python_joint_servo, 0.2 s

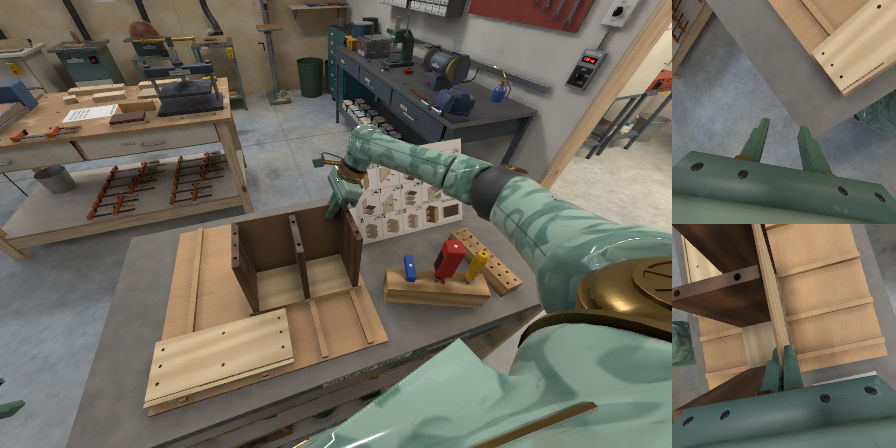R joints 62 45 -63 70 116 -88 -33, 546 -282 1081, 10 41 -91, 97 -24 0, 3. L joints 16 59 -20 119 78 -98 -1, 428 360 1087, 40 0 -92, -84 -41 -36, 40. Torso joints 514. Base. Head -30 45. Camera 93 -41 1554, 61 -35 -71, -50 -87 0
right.servo_j([1.088, 0.782, -1.102, 1.220, 2.028, -1.540, -0.575])
right.gripper.move(0.003)
left.servo_j([0.278, 1.027, -0.356, 2.069, 1.367, -1.719, -0.011])
left.gripper.move(0.040)
torso.move(0.514)
base.move(0.000, 0.000, 0.000)
head.move(-0.525, 0.786)

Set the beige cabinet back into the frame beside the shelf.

right.servo_j([1.079, 0.778, -1.101, 1.212, 2.017, -1.529, -0.587])
right.gripper.move(0.000)
head.move(-0.522, 0.785)
